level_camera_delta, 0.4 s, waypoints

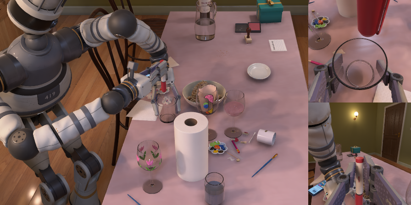R -33 681 1168, 60 0 80, 80 0 -60, 14. L -18 866 1187, 9 67 -74, -99 0 -13, 65. Camera 920, -4 57 82, 100 7 0

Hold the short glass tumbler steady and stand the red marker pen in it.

R500500500500500500495 L500504500500500500487
